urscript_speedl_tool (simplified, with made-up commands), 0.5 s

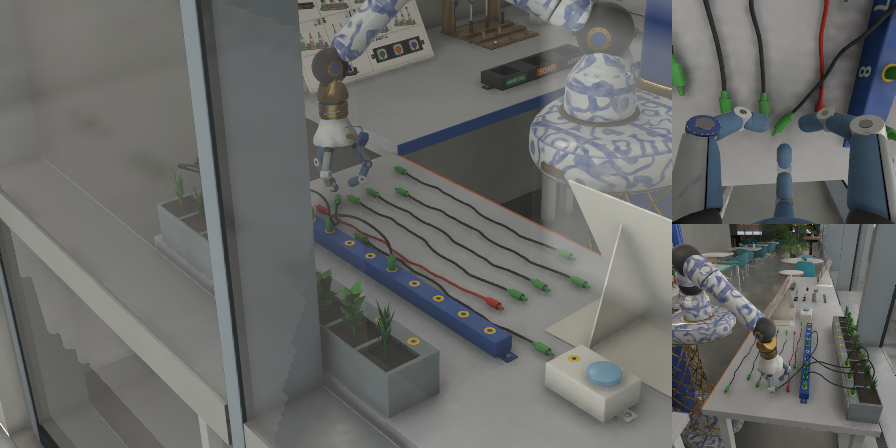R -40 976 1996, 3 98 -18, -99 0 -14, 35, tips 0 -26 133, 22 13 133, -22 13 132. Base. Camera 1013, -2 47 88, 100 5 0

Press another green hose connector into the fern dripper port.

speedl(in_tool([0.017, 0.033, 0.068, -0.07, 0.00, 0.38]), a=5)
rq_move(211)
set_thumb([0.000, 0.009, -0.002])
set_index([-0.011, -0.007, -0.003])
set_middle([0.009, -0.007, -0.003])
set_base([0.000, 0.000, 0.000])
